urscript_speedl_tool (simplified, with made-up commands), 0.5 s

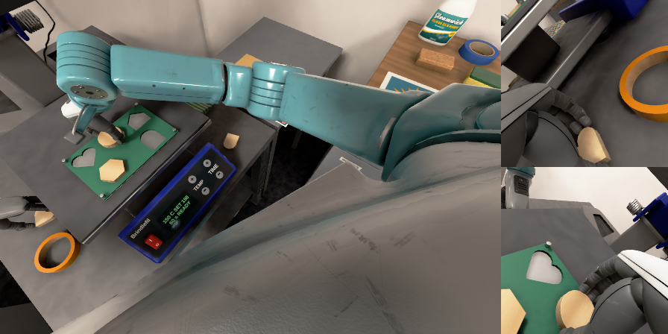R -331 383 268, -2 100 1, -93 -2 36, 48, tips 16 15 124, 21 78 125, 4 77 125. L -568 548 113, 2 100 1, -79 2 -61, 51, tips 15 -13 124, 21 -80 125, 4 -80 125. Base. Head -30 64. Camera 1385, 0 90 44, 100 0 0

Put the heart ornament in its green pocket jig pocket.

right: speedl(in_tool([0.001, -0.003, 0.000, 0.00, 0.00, 0.00]), a=5)
right: rq_move(168)
right: set_thumb([-0.003, -0.006, 0.000])
right: set_index([-0.001, 0.004, 0.000])
right: set_middle([0.000, 0.000, 0.000])
left: speedl(in_tool([0.000, -0.001, 0.000, 0.00, 0.00, 0.00]), a=5)
left: rq_move(174)
left: set_thumb([0.000, -0.013, -0.002])
left: set_index([0.000, 0.011, -0.002])
left: set_middle([0.000, 0.007, -0.002])
set_base([0.000, 0.000, 0.000])
set_head([0.00, 0.00])
